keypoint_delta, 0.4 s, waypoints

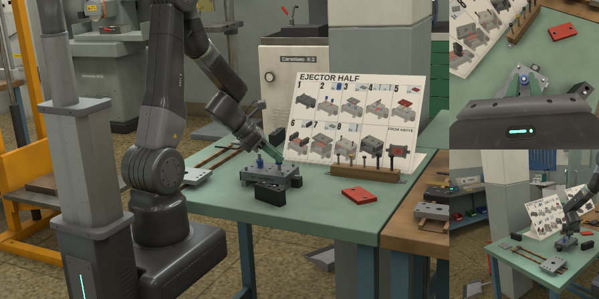R 110 564 1598, 70 72 5, 6 1 -100, 19. Base. Camera 652, -3 31 95, 100 8 0

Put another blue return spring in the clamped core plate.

R500521500501499482499499520
